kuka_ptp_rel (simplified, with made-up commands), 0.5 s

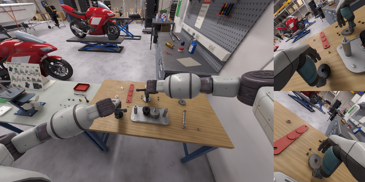R joints 99 30 -110 101 39 -63 89, 726 -14 52, 0 -1 -100, 100 3 0, 77, tips 21 9 153, 34 107 154, 9 107 155. L joints 39 53 -49 131 17 -86 70, 536 206 53, 1 0 -100, -98 -18 -1, 73, tips 21 -11 153, 33 -105 154, 9 -105 154. Torso joints 530. Base. Camera 157 10 670, 71 9 -70, 12 -99 0

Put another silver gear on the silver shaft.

R: PTP_REL {A1 -1.55, A2 -0.39, A3 -0.08, A4 -1.41, A5 -1.36, A6 0.86, A7 0.17}
R: GRIP(77.5)
L: PTP_REL {A1 0.02, A2 -0.02, A3 0.00, A4 0.03, A5 -0.02, A6 -0.05, A7 0.00}
